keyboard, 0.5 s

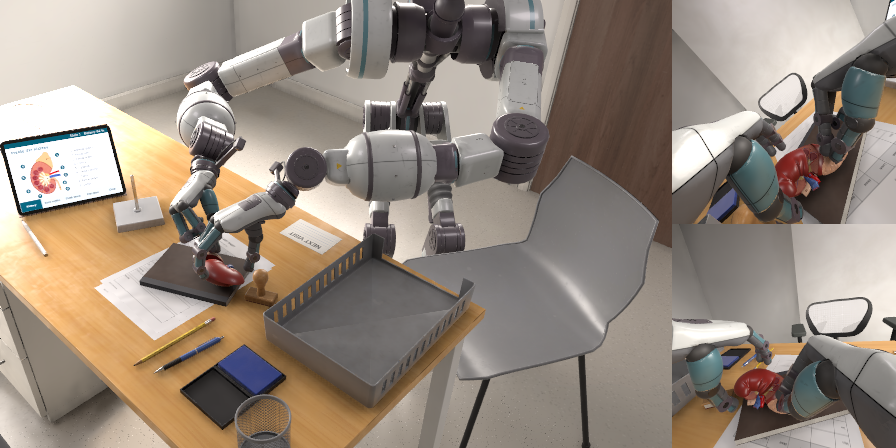R -234 789 1035, 40 73 -56, -68 -18 -72, 0, tips 18 46 154, 27 58 153, 9 54 88. L -188 781 961, -23 95 -22, 80 31 52, 86, tips 21 -5 153, 30 -111 155, 5 -112 154. Camera 839, 2 57 82, 100 -4 0

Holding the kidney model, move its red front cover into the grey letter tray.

L> d1 f2 s1 k1 e2 l1 x1
